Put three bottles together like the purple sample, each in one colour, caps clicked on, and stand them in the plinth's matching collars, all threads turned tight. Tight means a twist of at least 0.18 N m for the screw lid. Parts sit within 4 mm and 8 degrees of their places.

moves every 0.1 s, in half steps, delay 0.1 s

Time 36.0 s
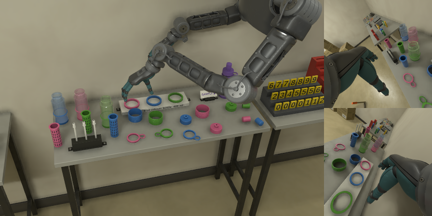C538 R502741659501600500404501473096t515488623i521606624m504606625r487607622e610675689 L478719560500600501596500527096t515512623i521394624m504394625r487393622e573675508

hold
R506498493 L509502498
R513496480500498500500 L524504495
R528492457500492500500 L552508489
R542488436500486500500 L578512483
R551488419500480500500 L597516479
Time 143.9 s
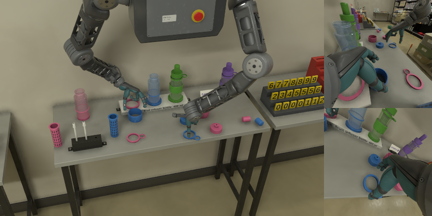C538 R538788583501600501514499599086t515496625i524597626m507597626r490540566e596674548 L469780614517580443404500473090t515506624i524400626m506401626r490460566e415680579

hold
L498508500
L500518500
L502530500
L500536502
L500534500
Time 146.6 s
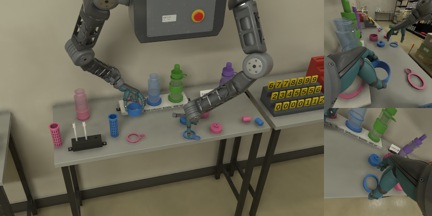C538 R538788583501600501514499599086t515496625i524597626m507597626r490540566e596674548 L468781614518580443405500469069t515496625i524413626m506412625r490460561e416680580

L491466502495464497500
L491472502495464497500t500482499i500509500r500499497
L491474502495464495500
L492478500495464495500
L492480500495464497500r500499499
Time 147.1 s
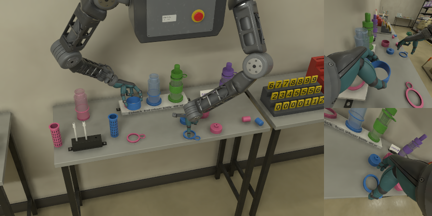C538 R538788584501600501514499599086t515496625i524597626m507597626r490540566e596674548 L467772615539577449420500440068t515496625i524413626m506412625r490459557e405676567

L494480501495462495500
L492480500497462495500
L492480498497464495500r500499499
L492480500497464495500e493488449
L492482498497464495500
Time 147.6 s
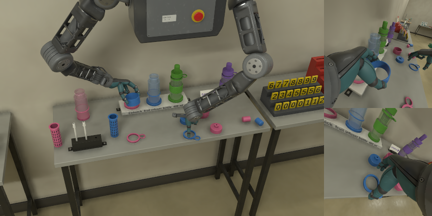C538 R538788583501600501514499599086t515496625i524597626m507597626r490540566e596674548 L465766616557573463446500416068t515496624i524413626m506412625r490458556e400672554

L495482497497464493500
L494482501497464493500
L496482501499464496500
L498480501499464496500
L500478502499464494500
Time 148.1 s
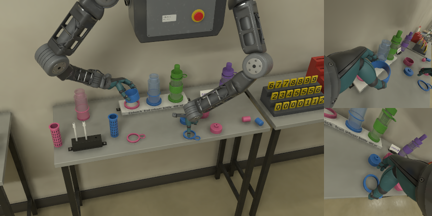C538 R538788584501600501514499599086t515496625i524597626m507597626r490540566e596674549 L464761616570569483477500403068t515496624i524413626m506412625r490457556e399669541

L501478502499462494500
L503478503501462496500
L505476505500464498500
L508474510500464498500
L509474512500464498500
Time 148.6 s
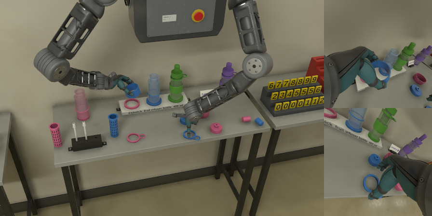C538 R538788583501600501514499599086t515496625i524597626m507597626r490540566e596674549 L465754619574567509512500401068t515496624i524413626m506412625r490457556e403666528

L515472514500464498500
L521466517500462500500
L529462525500462502500
L537458535499464506500e528516494
L547452544496466507500e525526514
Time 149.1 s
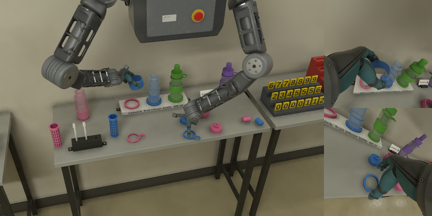C538 R538788583501600501514499599086t515496625i524597626m507597626r490540566e596674549 L470746625566567534546499411068t515496624i524413626m506412625r490457556e413667518

L556450550494466509500e542540522
L562456553491466510500e572552525
L564468554491466512500e598556527
L563492549489470514500e613552534
L556516542487474513500e612542540
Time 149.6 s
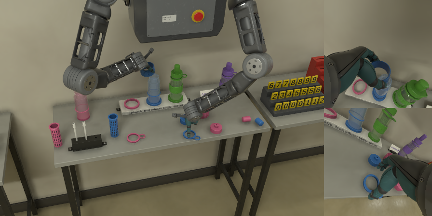C538 R538788583501600501514499599086t515496625i524597626m507597626r490540566e596674548 L485735640546575547571499430068t515496624i524413626m506412625r490457556e429679524

L537528527490482510500e577526532
L518528512
L504520501
L500506500500500500500
hold
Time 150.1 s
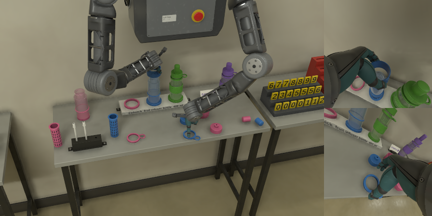C538 R538788583501600501514499599086t515496625i524597626m507597626r490540566e596674548 L491741644537581546578500438068t515496624i524413626m506412625r490457556e446685531

hold
L500512502498500501500
L501524502497500503500
L501528502497500503500e501506515
L500528500497500503500e489506520
L500528502497500503500e484506525
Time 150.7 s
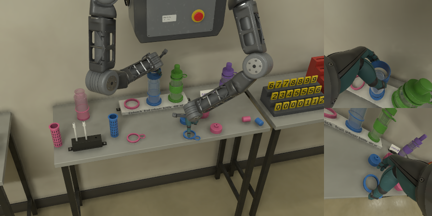C538 R538788583501600501514499599086t515496625i524597626m507597626r490540566e596674548 L492746645535582545578500438068t515496624i524413626m506412625r490457556e446686534

L500526502495500503500e491506521
L500522502e499504512
L500516500
L502510500
L500510500
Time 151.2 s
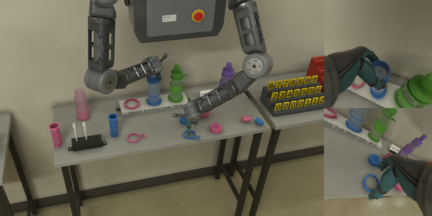C538 R538788584501600501514499599086t515496625i524597626m507597626r490540566e596674549 L492751645534584543578500438068t515496624i524413626m506412625r490457556e445687537

L500512500
L499514498
hold
hold
Lt495482500
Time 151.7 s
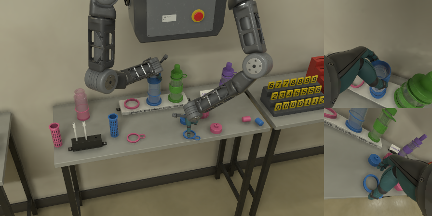C538 R538788584501600501514499599086t515496625i524597626m507597626r490540566e596674549 L492753645535584543578499438068t518496624i524413626m506413625r490457556e445687537

hold
hold
L500494500
L500484498t494481500
L500486500
Lt501481500
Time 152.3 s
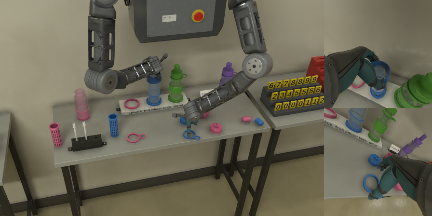C538 R538788583501600501514499599086t515496625i524597626m507597626r490540566e596674549 L492751645534584542578499438068t512497625i524413626m506412625r490457556e445687537

L500498500
hold
L500500500502500500500
Lt503481500
L502502500504500499500
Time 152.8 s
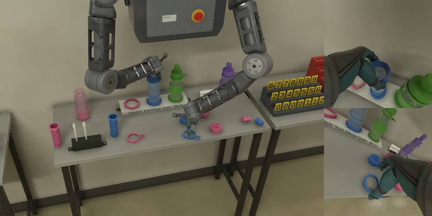C538 R538788583501600501514499599086t515496625i524597626m507597626r490540566e596674548 L492751645534584543578501438068t513497625i524413626m506412625r490457556e445687536

L502504500
L500508500
L500510502
L500510502
L500510500
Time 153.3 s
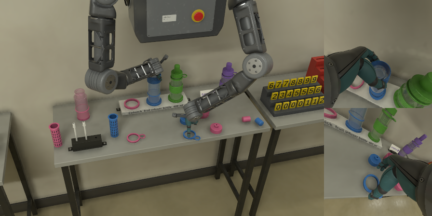C538 R538788583501600501514499599086t515496625i524597626m507597626r490540566e596674549 L492752646534583545578501438069t515497625i524413626m506413625r490457556e445687537

L500512498
Lt499481499m500508499
hold
hold
hold
R500508500t500504500i500496500m500497500 L498514500t499483500i499508500m500507500
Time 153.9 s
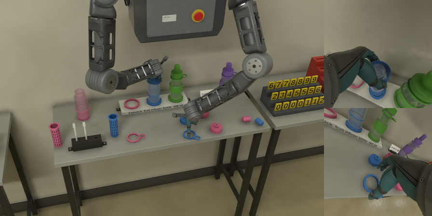C538 R538788584501600501514499599086t515496625i524597626m507597626r490540566e596674549 L492754645534583545578501438068t516497625i524413626m506413625r490457556e446687537

R500518498501500502500t500504501i500499500m500498500 L498530500t498485500i499507500m500506500
R500528500t500503500i500497500m500496500 L498552500t497486500i499506500m500505500e504506519
R500534498t500501500i500501500m500499500 L497568497t496488500i499505500e506508526
R498530500t500504500i500498500m500498500r500500499 L497566497m500505500
R500520500t500502500i500497500m500495500r500500501 L498554500t497490500i499506500m500503500
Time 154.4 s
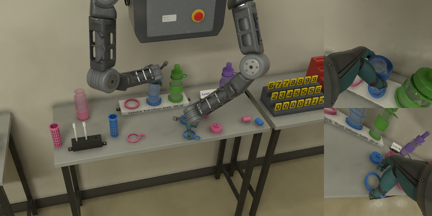C538 R538794584500600502514498599079t515500625i524595626m507594626r490540566e593676551 L492763646534583545578501438064t516494625i524414626m506415625r490457556e446688540

R500510500t500502500 L498538501t498493500i500503500
Rt500502500i500497500m500495500r500500501 L498526500t499495500i500501500m500502500
Rt500498500i500496500m500495500 L498516500t499498500i500499500m500501500
Rm500495500 Lt500501500i500498500m500498500
Ri500496499m500495500 Lt500502500i500496500m500496500
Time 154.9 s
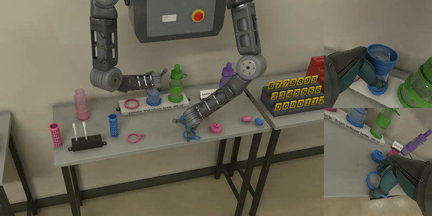C538 R538796584500600502514498599074t514501625i524590626m506590625r490540567e591678552 L492771645535583545578501438063t516494625i524417626m507416625r490457556e448689543

Rt501498500i500496500m500495501 L500500500t500504500i500494500m500494500
Ri500495500m500495501 L497486497t499512500i500485500m500488500r500502504
Ri500494500m500495500 L494468492t499513499i500485499r500503506
Rt501498500m500495500 L491452488t500507499i500493499r500503507
Ri500495500m500495500 L488444481t500495500i500505500m500505500r500501507
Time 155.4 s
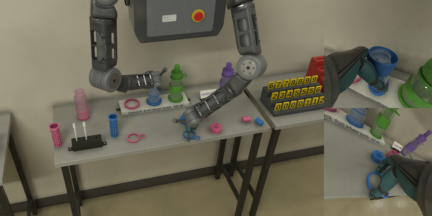C538 R538796584500600502514498599070t514499625i524583625m506586625r490540567e592678552 L491768645534583545578501438089t515506625i524401626m507404625r490459559e447689541

Ri500495500m500495500 L475442467497504503500t500487500i500513500m500506500e458484458
Rt500497499i500495500m500495500 L460448452492506506500t500488500i500511500m500505500e441476452
Ri500495500m500495500 L447460435490510508500t500496500i500504500m500505500e432468447
R501502494i500495500m500495500 L442474423488514509500t500499500i500501500m500502500e424458448
R501486496i500495500m500495500 L437482418487516513500t500494500i500503500m500504500r500499499e421452451
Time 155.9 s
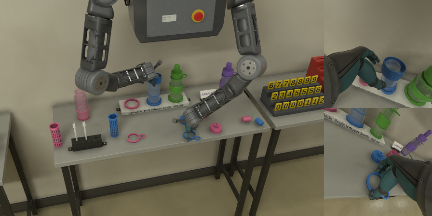C538 R538796584500600502514498599066t515497624i524577625m506580625r490540567e592678552 L483754634533586539575501434070t515495624i524412625m507409625r490460566e435683529

R498466501500498500500i500495500m500495500 L437486416487516513500t500498500i500502500m500502500r500499500e422448457
R487442520500490500500i500495500m500495500 L439490416484516515500t500496500i500502500m500503500e424444464
R473426537500482500500i500495500m500495500 L439494416484516517500t500501500i500499500m500501500e429442471
R459422554500474500500i500495500m500495500 L441500417483518519500e433440478
R453424563500470500500i500495500m500495500 L444506415483518521500m500499500e440442484
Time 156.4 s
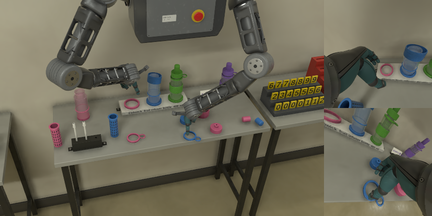C538 R535784587500600502507498600059t515496624i524569625m506572625r490540567e598673549 L465751610525594522564501424064t515492624i524414625m507413625r490459566e414668518

R449428568500468502500i500495500m500495500 L443512417484518523500
R447430568502468500500i500495500m500495500 L445520418484518523500
R446430566502468500500i500495500m500495500 L448528422484516523500
R444430565500466498500i500495500m500495500e511520543 L452534432487514522500
R444430565501466496500i500495500m500495500e504526552 L472534454493508515500
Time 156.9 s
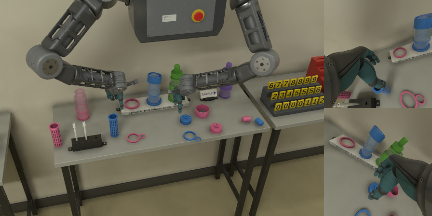C538 R520763607499600502475498597050t515496624i524560626m506563625r490540567e605675557 L448756585505600503549500413065t515493624i524413625m507413625r490459566e401654514

R442430567501466496500i500494500m500495500 L487530478496504507500
R440436566500466498500i500494500m500495500 L496518493
R440442572502466499500i500494500m500495500 L498506500
R439452576500464500500m500495500
R440464583500464502500m500495500
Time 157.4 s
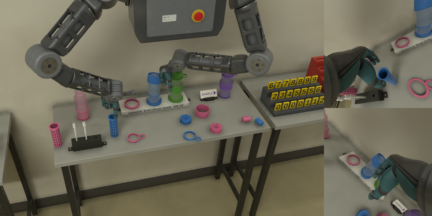C538 R505747623502600503448498586043t515496624i524553626m506556625r490540567e602682570 L445761580500600500547500411065t515493624i524413625m507413625r490459566e402654514

R441482585500466502500t500506501i499497499m500499499r500500499
R448500576498470501500t501511501i498496498m500498498r500500497
R466514552498482501500t500506500i499500500m500499500r500500499
R486522524498492501500t500503500i501502501r500500501
R497518503t500505500m500499501
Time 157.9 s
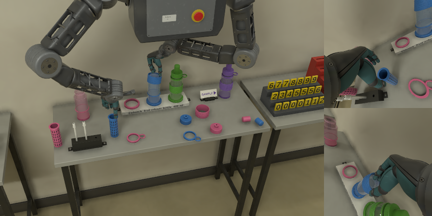C538 R491743643501600502427499568030t515505625i523548625m506551624r490540565e594688594 L445761580500600501547500412065t515493624i524413625m507413625r490459566e402654514

Rt500508500
Rt500509500
Rt500513500
R500500500t500512500
Rt500512500
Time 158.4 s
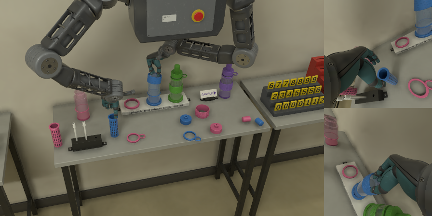C538 R491745644500600501426499567018t515517625i524550626m506550625r490540566e594688595 L445761580500600500547500412065t515493624i524413625m507413625r490459566e402654514

Rt500510499
Rt500509500
Rt500508500
R506498493t500496500i501519501m500519500
R514494483502504500500t500482500i502530500m500526500
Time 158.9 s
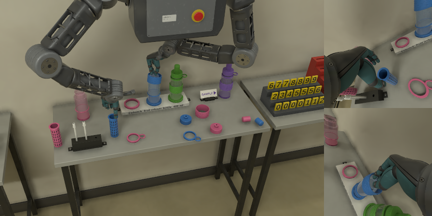C538 R490746644500600501426499567005t515531625i524550626m506550625r490540566e594688595 L445761580500600500547500412065t515493624i524413625m507413625r490459566e402654514

R528478467502512499500t500470500i502537500m500536500e522494466
R539454454503520497500t500472500i499531499m500531500
R548438445503528495500t500482499
R551436438503532495500
R558458435503534495500
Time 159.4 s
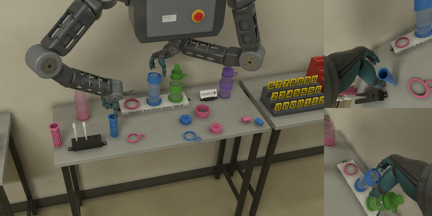C538 R499736634502600504436499577081t515499625i525595626m507595626r490540566e600685583 L445761580500600500547500412065t515493624i524413625m507413625r490459566e402654514

R565494431501534496500i499501499
R566530429500530500500e546456435
R560554434500524502500
R555568441499520504500
R550576442499520504500
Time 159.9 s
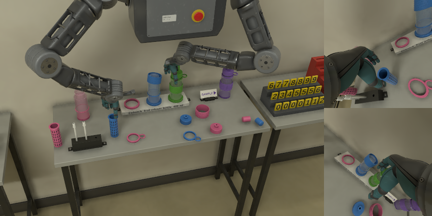C538 R516737616504600504461498592086t515496624i523597625m507597625r490540566e610675564 L445761580500600500547500412065t515493624i524413625m507413625r490459566e402654514

R548578443499522504500
R543580440497524503500e499484469
R541580440498526501500e488492473
R536580441500528500500e478496472
R534582440500530500500
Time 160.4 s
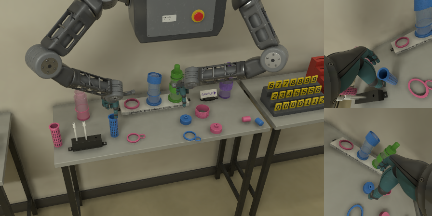C538 R529760599501600502484498599086t515496624i523597625m507597625r490540566e611669553 L445761580500600500547500412065t515493624i524413625m507413625r490459566e402654514

R532582442500530502500
R531582444500528502500
R529582447500526500500
R520570459500522500500
R512550476500514500500
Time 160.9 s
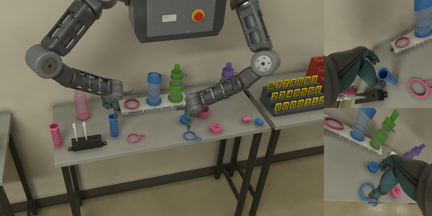C538 R537781585500600502507498600086t515496624i523597625m507597625r490540566e602671549 L445761580500600500547500412065t515493624i524413625m507413625r490459566e402654514

R507528489
hold
R500502500
hold
hold
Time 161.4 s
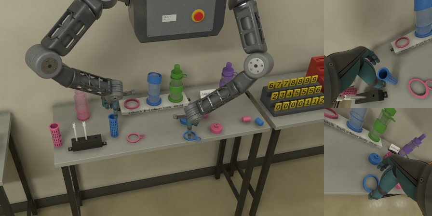C538 R539788581501600502513498599086t515496624i523597625m507597625r490540566e597674549 L445761580500600500547500412065t515493624i524413625m507413625r490459566e402654514

R498508500t500504501i500497501m500499500
R498516500t500508501i500495501m500497500r500500498
R498526500t500502500i500499500m500499500r500500499
R500534498t500504500i500498500m500498500
R500530500t500500499i500498500m500497500r500500501
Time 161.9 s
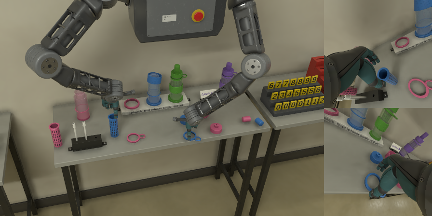C538 R538792581501600502513498599078t515501625i523594626m507595625r490540565e595675551 L445761580500600500547500412065t515493624i524413625m507413625r490459566e402654514

R500522500t500502500i500499500m500498500
R502512500500502500500t500503500i500497500m500496500
Rt500505500i500497500m500495500
Ri500496500m500495501
R500504498498500500500t500504500i500496500
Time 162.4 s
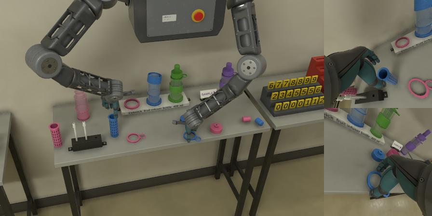C538 R538796581500600503514497599071t515505624i523590626m507592625r490540566e592678553 L445761580500600500547500412065t515493624i524413625m507413625r490459566e402654514

Rt500504500m500495500
Rt500505500i500496500
Rm500495500
Rt500505500m500495500
Rt500505500i500496500m500495500
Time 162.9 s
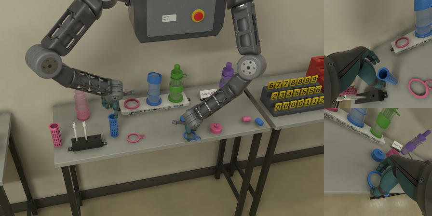C538 R538796582501600503514497599064t515508624i523587626m506588625r490540566e592678553 L445762580500600500547500412065t515493624i524413625m507413625r490459566e402654514

Ri500496500m500495500
Rt501500500m500499500
Ri500495500
hold
R503502497
R503490497i500495500m500501500
R500472500498498500500i500495500
R489448514500492500500t500505500i500499500m500498500
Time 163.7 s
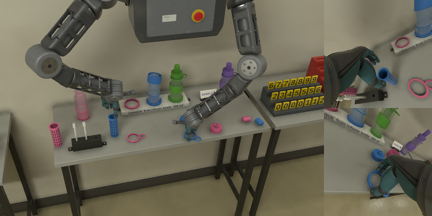C538 R538795581500600502514498599061t515508624i524583625m506585625r490540566e592677552 L445762580500600500547500412065t515493624i524413625m507413625r490459566e402654514

R476432531500486500500t500511500i500498500m500496500r500500497
R463426545500482500500m500495500
R457428554500478500500i500495500r500500497e531492507
R454432559500474500500m500495500r500500497
R451434561500472500500r500500497
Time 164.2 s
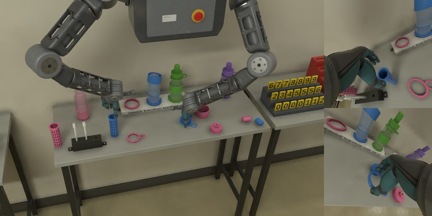C538 R531778590501600502500498600059t515510625i524584626m506585625r490540563e601673550 L445761580500600500547500412065t515493624i524413625m507413625r490459566e402654514

R449436560500474500500r500500497
R451438563500474500500
R452438565500474500500t500509499r500501497
R452438565502474500500
R450440564502474499500e497524549
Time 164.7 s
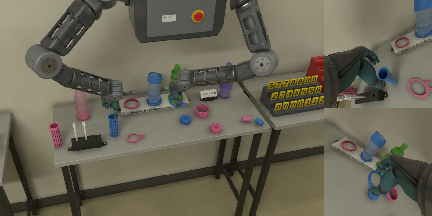C538 R518760607501600501476499597059t515510625i524583626m507584625r490540559e604675556 L445761580500600500547500412065t515493624i524413625m507413625r490459566e402654514

R450442566500474498500t501509500i499495500r500501499
R449448570500472500500
R447454570500470500500
R446462576500470500500m500496499r500501499
R443472579500468502500
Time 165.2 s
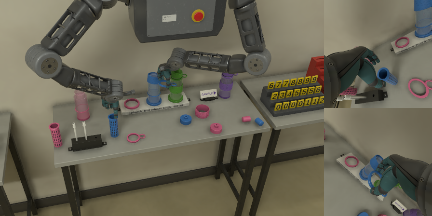C538 R504746625501600502452499587059t515510625i524583626m507584625r490542557e601683572 L445761580500600500547500412065t515493624i524413625m507413625r490459566e402654514

R448488576500470502500
R454502567500472502500
R469514544498482501500
R487520522498492500500
R497516505
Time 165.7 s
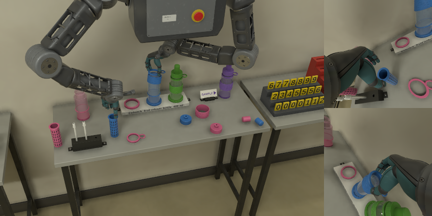C538 R491744644500600502431499572059t515510625i524583626m507584625r490543556e593688593 L445761580500600500547500412065t515493624i524413625m507413625r490459566e402654514

hold
R500500500
hold
R500500498502500500500
R499502498505500497500
